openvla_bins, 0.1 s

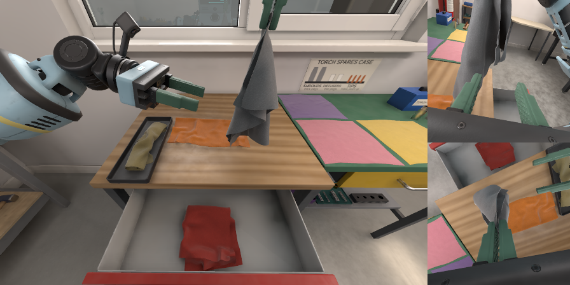R 86 -190 228, -8 74 67, -98 -18 8, 4. L -37 -90 292, 96 27 6, -14 66 -74, 51. Base. Head 0 42. Camera 1146, 0 -74 -67

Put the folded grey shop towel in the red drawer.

128 128 128 128 128 128 0 136 127 127 124 135 134 111 128 128 128 128 128
